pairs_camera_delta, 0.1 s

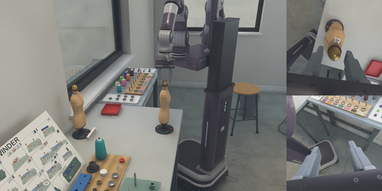R 506 -498 2093, -64 76 -7, -48 -33 81, 60. L 112 -77 1294, 3 91 41, -100 0 6, 46. Base. Camera 756, -3 -91 -41

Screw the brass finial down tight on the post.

R: position x=+0 y=+0 z=+0 rotation rx=+0.0 ry=+0.0 rz=-0.1 | L: position x=-7 y=-29 z=-7 rotation rx=+0.0 ry=-0.1 rz=-0.1 | base forward=+0 left=+0 turn_left=+0.0
